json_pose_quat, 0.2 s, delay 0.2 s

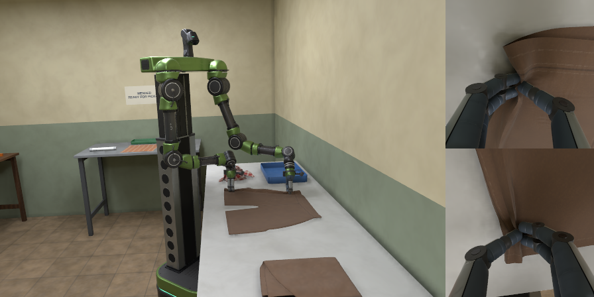R 232 108 16, 0 0 -100, 48 -88 0, 0, tips 0 -5 141, 12 7 144, -12 7 144. L 567 244 16, 0 0 -100, 50 -87 0, 0, tips 0 5 142, 12 -8 144, -12 -8 144. Base. Camera 1356 -1509 709, -58 79 -21, 81 58 -4
{"right": {"position": [0.232, 0.108, 0.016], "rotation": [0.002, -0.968, -0.249, 0.001], "gripper": 0.000, "thumb": [0.000, -0.005, 0.141], "index": [0.012, 0.007, 0.144], "middle": [-0.012, 0.007, 0.144]}, "left": {"position": [0.567, 0.244, 0.016], "rotation": [0.001, -0.966, -0.260, 0.001], "gripper": 0.000, "thumb": [0.000, 0.005, 0.142], "index": [0.012, -0.008, 0.144], "middle": [-0.012, -0.008, 0.144]}, "base": [0.000, 0.000, 0.000]}

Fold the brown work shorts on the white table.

{"right": {"position": [0.233, 0.105, 0.015], "thumb": [0.000, 0.014, 0.130], "index": [0.012, -0.009, 0.137], "middle": [-0.012, -0.009, 0.136]}, "left": {"position": [0.569, 0.241, 0.015], "rotation": [0.001, -0.966, -0.260, 0.000], "thumb": [0.000, -0.014, 0.130], "index": [0.012, 0.009, 0.137], "middle": [-0.012, 0.008, 0.137]}}
